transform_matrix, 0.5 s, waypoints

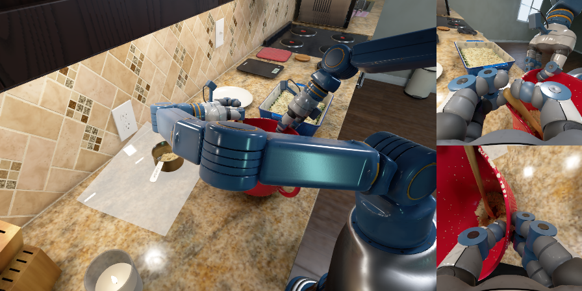R 166 430 1058, -31 41 -86, 92 -9 -38, 1, tips 0 -13 116, 15 11 120, -15 11 121. L 130 562 1092, 79 -59 -13, -55 -79 27, 1, tips 0 13 105, 15 -10 106, -16 -12 108. Camera -435 306 1491, 65 37 -66, 50 -86 1
right matrix: 0.233 0.920 -0.314 0.166 0.910 -0.092 0.405 0.430 0.344 -0.380 -0.859 1.058; gripper: 0.001; thumb: 0.000 -0.013 0.116; index: 0.015 0.011 0.120; middle: -0.015 0.011 0.121
left matrix: 0.266 -0.547 0.794 0.130 0.140 -0.793 -0.593 0.562 0.954 0.268 -0.134 1.092; gripper: 0.001; thumb: 0.000 0.013 0.105; index: 0.015 -0.010 0.106; middle: -0.016 -0.012 0.108

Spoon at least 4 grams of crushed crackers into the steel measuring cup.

right matrix: 0.234 0.920 -0.316 0.166 0.909 -0.092 0.406 0.430 0.344 -0.382 -0.858 1.058; gripper: 0.000; thumb: 0.000 -0.007 0.113; index: 0.015 0.007 0.119; middle: -0.015 0.008 0.119
left matrix: 0.091 -0.572 0.815 0.106 -0.073 -0.820 -0.567 0.516 0.993 -0.008 -0.116 1.130; gripper: 0.002; thumb: 0.000 0.014 0.107; index: 0.015 -0.012 0.108; middle: -0.015 -0.011 0.108
